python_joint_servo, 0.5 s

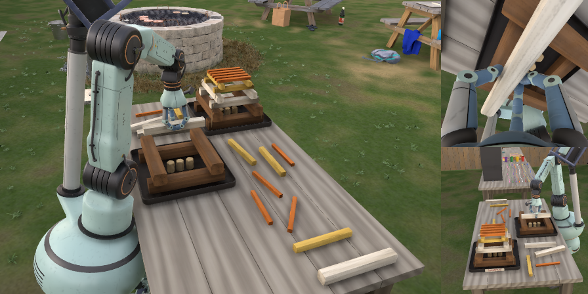R joints -37 -12 119 -9 62 146, 278 183 153, 0 0 -100, -26 -96 0, 22, tips 0 -29 146, 7 13 140, -6 13 140. Torso joints 80. Base. Camera -246 -858 763, 49 70 -52, 82 -57 2
arm.servo_j([-0.649, -0.201, 2.082, -0.160, 1.084, 2.549])
arm.gripper.move(0.022)
arm.move_thumb(0.000, -0.029, 0.146)
arm.move_index(0.007, 0.013, 0.140)
arm.move_middle(-0.006, 0.013, 0.140)
torso.move(0.080)
base.move(0.000, 0.000, 0.000)

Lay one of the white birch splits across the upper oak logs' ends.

arm.servo_j([-0.653, -0.195, 2.087, -0.154, 1.070, 2.552])
arm.gripper.move(0.008)
arm.move_thumb(0.000, -0.006, 0.136)
arm.move_index(-0.001, -0.001, 0.133)
arm.move_middle(0.001, -0.001, 0.133)
